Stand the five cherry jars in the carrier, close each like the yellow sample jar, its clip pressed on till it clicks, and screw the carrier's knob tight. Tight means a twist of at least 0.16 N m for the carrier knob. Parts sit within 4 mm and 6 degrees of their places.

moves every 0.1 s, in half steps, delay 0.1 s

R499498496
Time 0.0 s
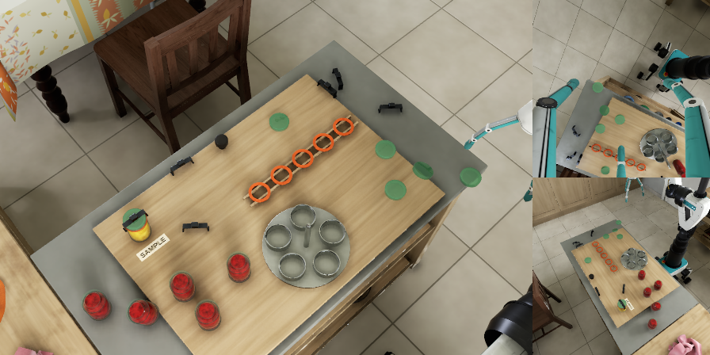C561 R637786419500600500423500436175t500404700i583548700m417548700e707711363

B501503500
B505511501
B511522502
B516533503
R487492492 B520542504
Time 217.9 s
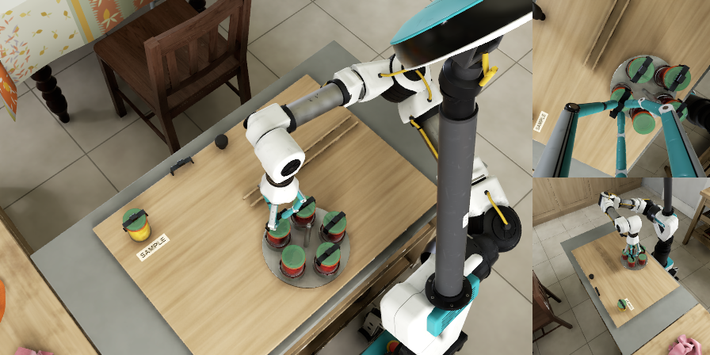C561 R509828403500600501567501426015t500486699i512507700m487507700e578765458

hold
hold
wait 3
R499506496
R500516493499498498500
R500526493499496498500
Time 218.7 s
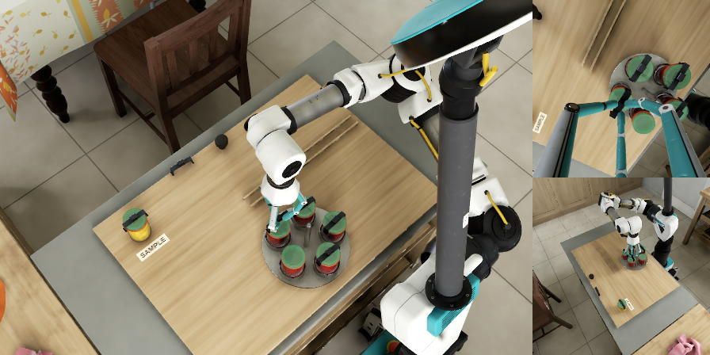C561 R510829402500600500567500425015t500486699i512507700m487507700e578765458

R500530493
R499530496500496500500
R501526497500496500500
hold
hold
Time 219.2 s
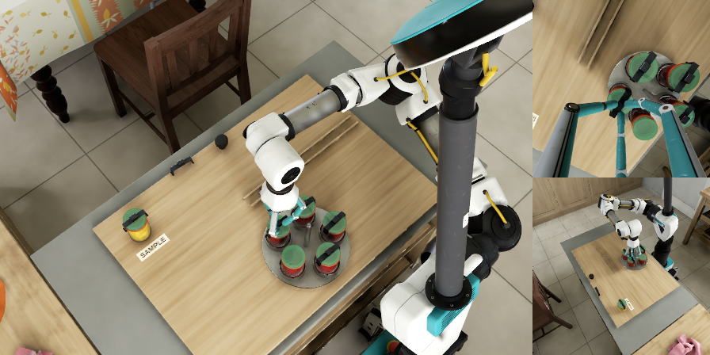C561 R510835401501600500569499427015t500486699i511507699m487507700e577768459

Rt500505498i498496499m505496498
Ri501497500m503497498
Rt500504499m503496498
Ri499499500
Rm503495498
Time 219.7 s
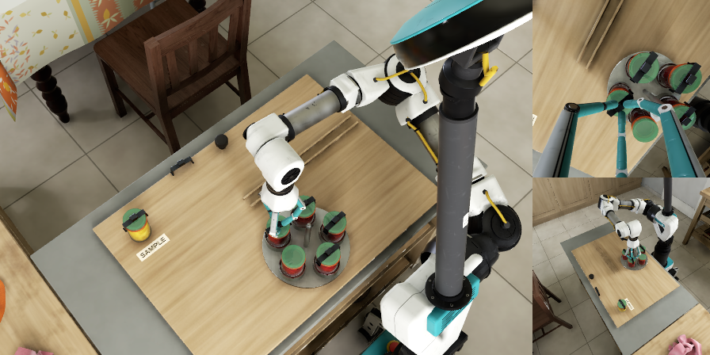C561 R510836402501600500569499428013t500486699i510505699m489507699e577769459

hold
R501500497
hold
hold
Rt500502499i499500500m501497499
Rt500501500i500499500m500500501
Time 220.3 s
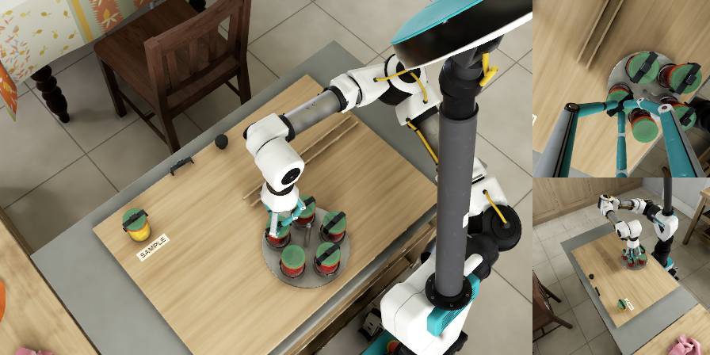C561 R510836402501600500569499428013t500486699i510505699m489507699e577769459

Rt500499500i501500500m499500500
Rt500498500i502501500m499501500
Rt500498500i503502500m498501500
Rt500497500i503502500m497501500
Rt500495500i507504500m494503500
Ri506504500
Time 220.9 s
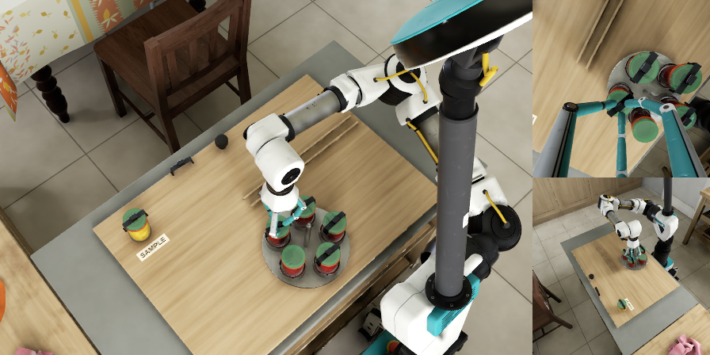C561 R510836402501600500569499428019t500483699i513507699m487509699e577769459

Rt500497500
hold
R499496498m499500500
R499494498
R501490497
R501484497
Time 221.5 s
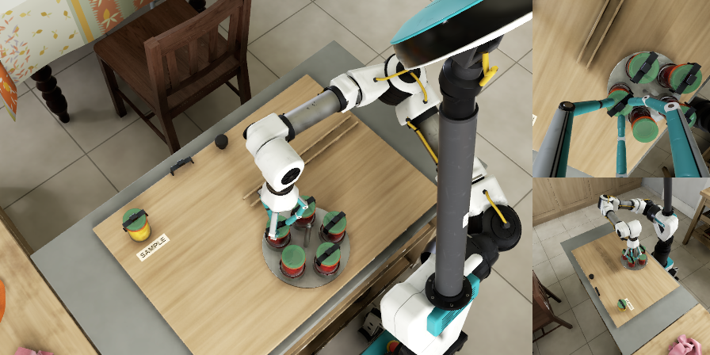C561 R510836402501600500569499428031t500478699i519511699m481511699e577769459

R501478497
R497476499501500502500
R498478501
hold
hold
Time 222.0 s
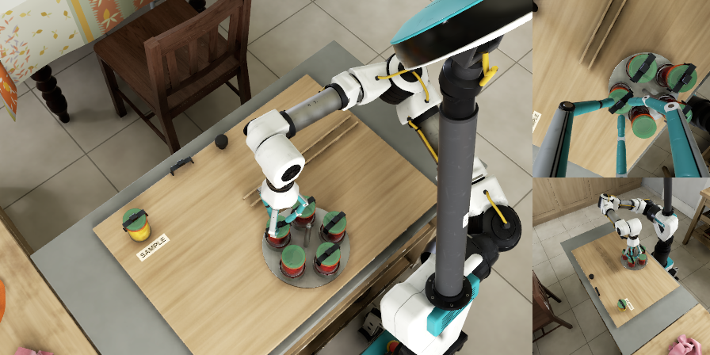C561 R510832402500600500569500428031t500478699i519511699m481511699e577768459

hold
hold
Rt500505500i496498500m504497500
hold
Rt500504500m504497500
Rt500504500i497498500m504498500
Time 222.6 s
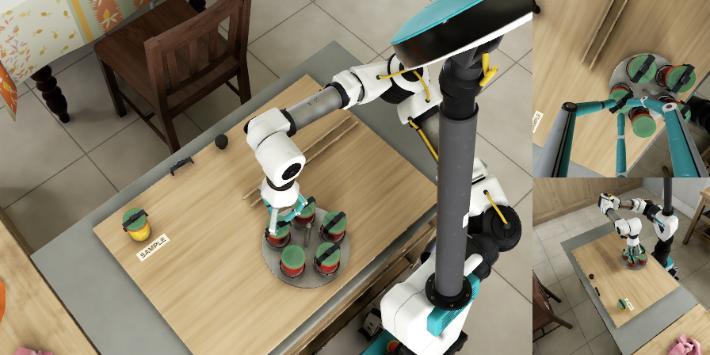C561 R510832402500600500569500428022t500483699i516509699m485509699e578767459

Rt500504500i497498500m504498500
Rt500504500i497498500m504498500
Rt500504500i497498500m504498500
Rt500504500i497498500m504498500
Rt500504500i497498500m504498500
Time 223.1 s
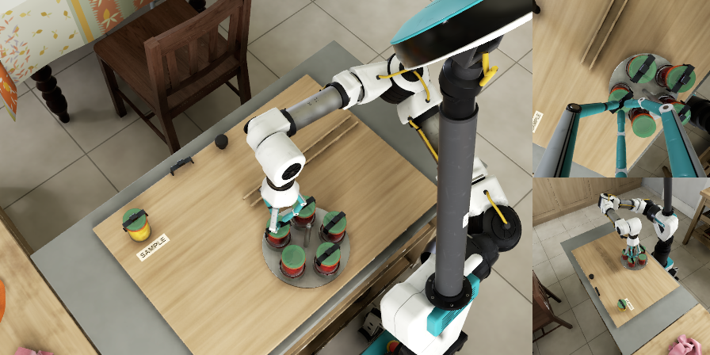C561 R510832402500600500569500428010t500489699i511506699m491505699e578767459

Rt500504500i496498500m504498500
Rt500504500m504497500
Rt500504500i496498500m504497500
R499502496t500504500i497498501
R499508496i496498500
R499516496t500503499i497499499m504497498
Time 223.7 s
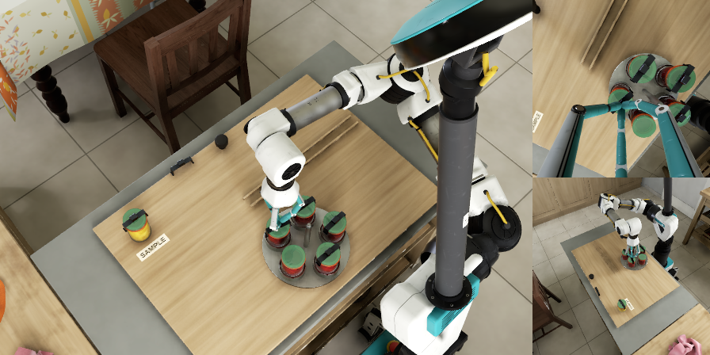C561 R510832402500600500569500428000t500494700i507503700m495503700e578767459

R501520497t500506498i494496497m508495497
R501522497i494496497
R499522498t500506498m508495497
R499526498t500511496i488493495m514492494
Rt500516494i482490492m520488491
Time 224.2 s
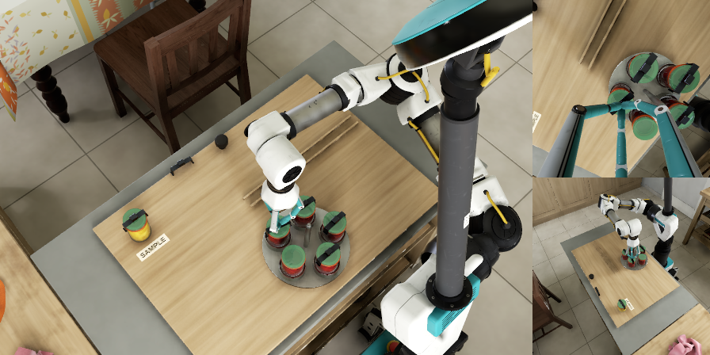C561 R510834402499600500569500428000t500495700i506503700m496503700e577768459

Ri482490492
Rt500515494
hold
hold
R500524500
R500526500
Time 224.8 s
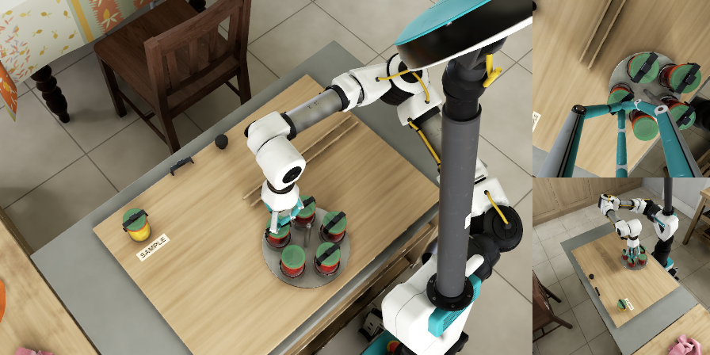C561 R509835402499600500569500428000t500496699i505503699m496503699e577769459

R500530500
R500532500
hold
hold
R500514500t500511496i486492494m515490494
R500498500t500494499i501501498m499500498
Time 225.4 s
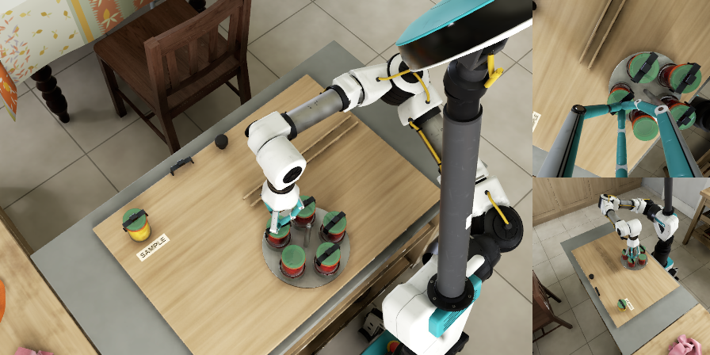C561 R509835402499600500569500428000t500496699i505503699m496503699e577769460

R499482498t500476501i518511501m480510501
R501468497t500471501i524514501m474514501
R503458493500504500500
R504462492500508500500i509505500
R502476496
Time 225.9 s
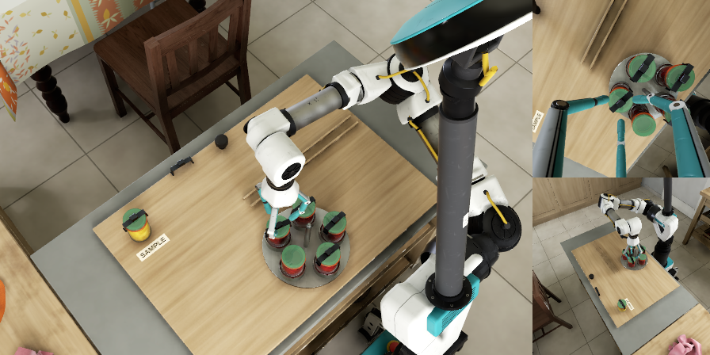C561 R510830402500600500568500427053t500466699i528516699m471516699e577767459

hold
R501494497
hold
hold
hold
hold
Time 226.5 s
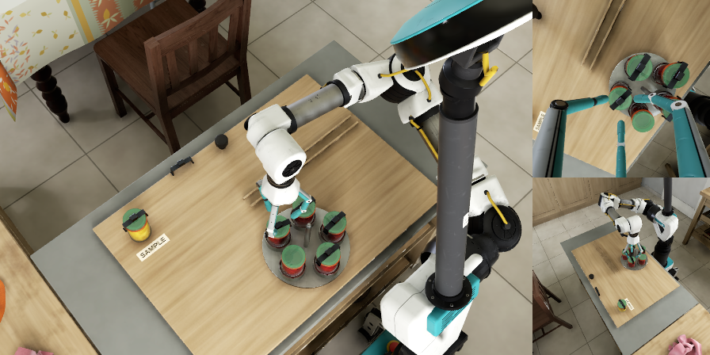C561 R510828402500600500566500425055t500466699i529517699m470517699e578766458

R499506496500510500500t500505500i496498500m504498500
R499512496500520500500t500510500
R499520496500532500500t500505500i496498500m504498500
R499526496500538500500t500504500i496498500m504498500
R499530496500536500500i496498500m504498500
R501530497502526499500t500501500i499499500m501499500
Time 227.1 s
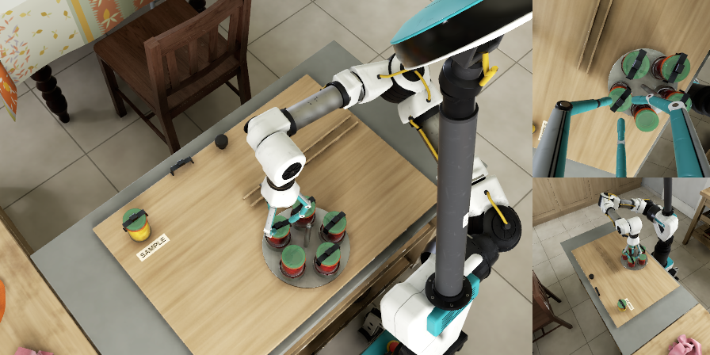C561 R510831401500600500555500416043t500474699i524514699m475514699e578766458

R501526497500516500500t500506498i494496498m507496498e499506503
R501520497t500501500i499499500m502499500
R501512497t500503499i495498499m505497499
Rt500497501i502501501m498501501
hold
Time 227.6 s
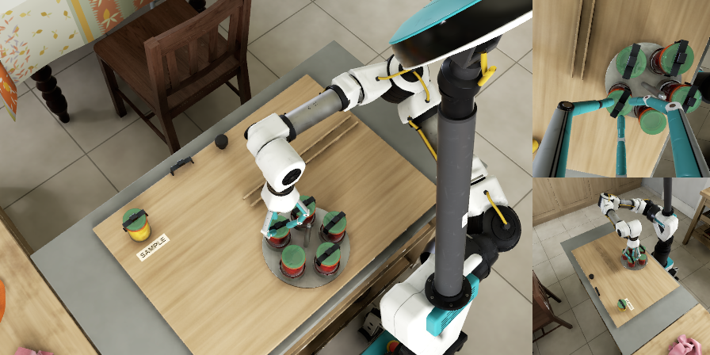C561 R510836401500600500544500410032t500478699i520511699m481511699e578767459

hold
hold
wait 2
Rt500504500i496498500m504498500
hold
Rt500504500i496498500m504498500
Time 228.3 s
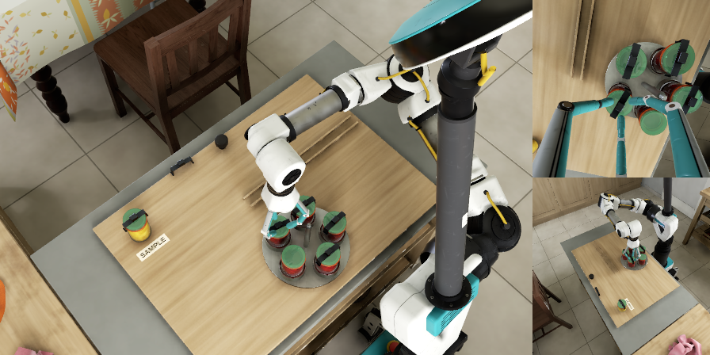C561 R510837401500600500544500410031t500478699i519511699m481511699e578767459

Rt500504500i496498500m504498500
Rt500504500m504498500
Rt500504500i496498500m504498500
Rt500504500i496498500m504498500
Rt500504500m504497500
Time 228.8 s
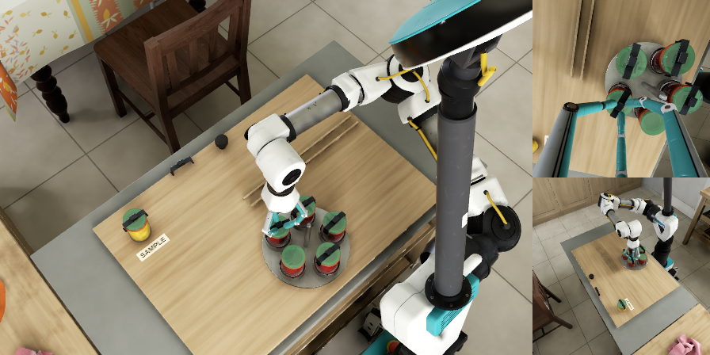C561 R510837401500600500544500410018t500485699i513508699m487508700e578767459

Rt500501499i499499499m502499499
Rt500505498i493496497m507496497
R499496498t500506498i492495497m508495497
R499490498i493496498
R501478497m506495497
R501464497t500505498i498497499m503496498
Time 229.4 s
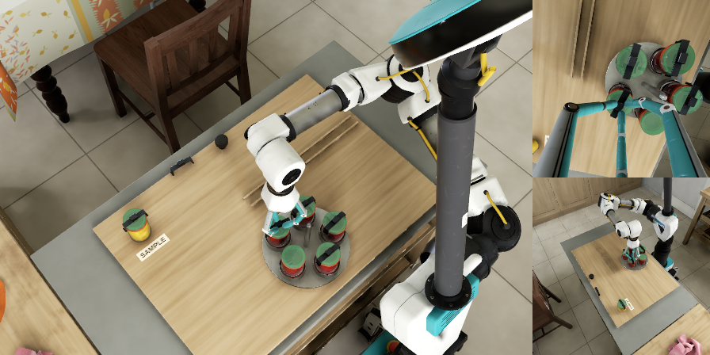C561 R510836401500600500544500410014t500485699i511507699m490507699e578767459

R499450496502494499500t500504499i500498500m501496499
R499440496502484499500m500496500
R501452497500472500500i498497499m501498500
R500480500500464500500i497496498m501500500
R501504502500464500500
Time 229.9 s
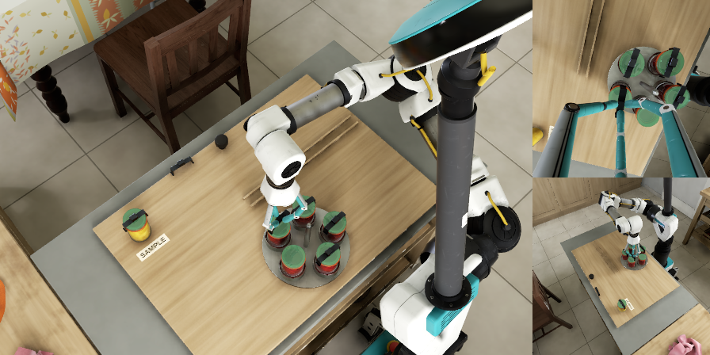C561 R510827401500600500551500414013t500486699i512507699m490505699e578763457

R498516501500472500500
R499514498500482500500
hold
hold
hold
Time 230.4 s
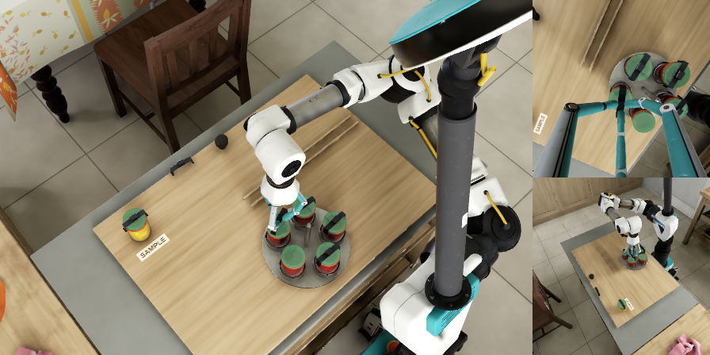C561 R510829402500600500565500424013t500486699i512507699m490505699e578766458

hold
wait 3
R498502497500510500500
R497504495500522500500i497495499m501501500
R497508495500536500500
R496510493500544500500
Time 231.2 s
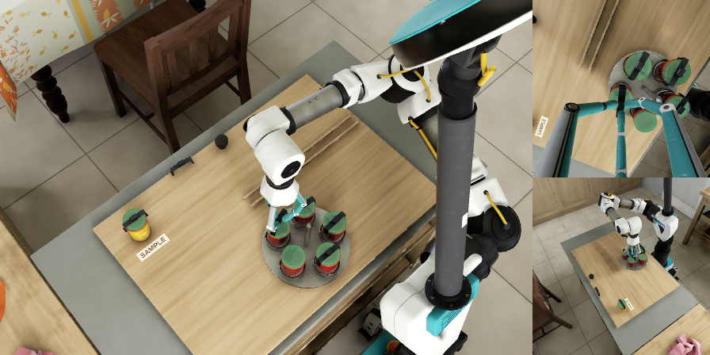C561 R509830402500600499560499420013t500486699i512506699m490506699e577766458

R497512495498548501500i496497498m502498499
R497514495498548501500
R498514497498536501500
R498514497
R498514497
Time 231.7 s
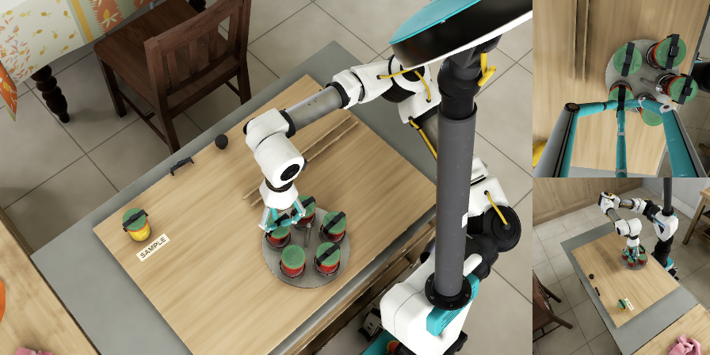C561 R509833401499600499533499406013t500486699i512506699m491505698e578765458

R499514498
R501514497
R501512497
hold
hold
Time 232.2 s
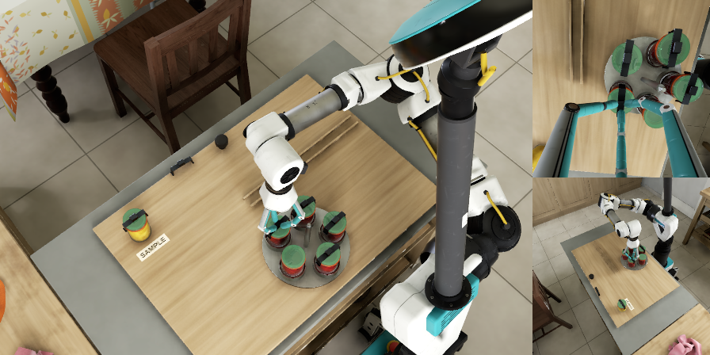C561 R509836401499600498532499405012t500486699i512506699m491505698e578766459

hold
hold
Rt500501500i498499500m501500500
Rt500501500i500500501m500501500
Rt500499500i501500500m499501500
R501498497t500498500i501500499m498501500
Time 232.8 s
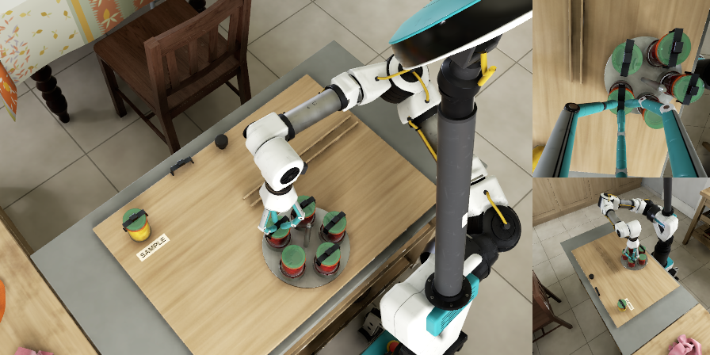C561 R509836401499600498532499405013t500486699i513507699m491505698e577767459

Rt500497500i502501499m497501500
Rt500497500i503502500m497501500
Rt500495500i504503501m493504501
hold
Ri502502500m495503501
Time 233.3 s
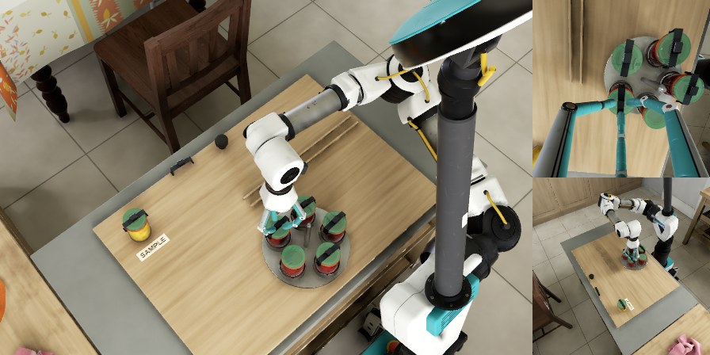C561 R509836401499600498532499405023t500481699i516509699m487508698e578767459

Rt500499500
R501496497i501501500
R501494497
R501490497
R499482496502500499500
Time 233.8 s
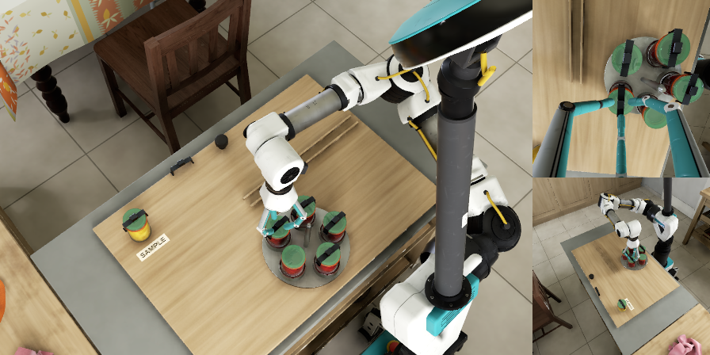C561 R509836401499600498532499405030t500478699i519511699m482510699e578767459

R501478497
R503476501503500498500
R505480504
hold
hold
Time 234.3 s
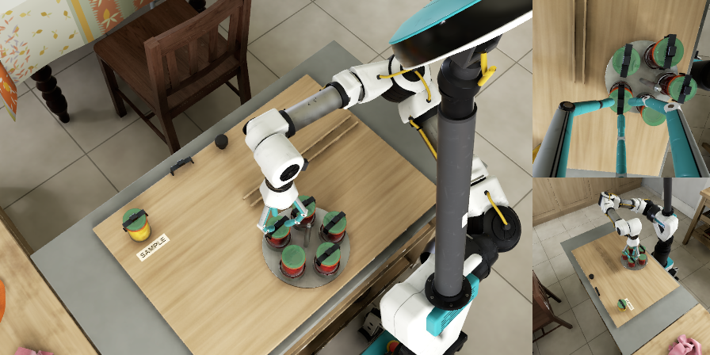C561 R509832402500600500532500405030t500478699i519511699m482511699e578765458

hold
R501498497
hold
Rt500502500i498499500m502499500
Rt500504500i496498500m504498500
Rt500504500m504498500
Rt500504500i496498500m504498500
Rt500504500i497498500m504498500
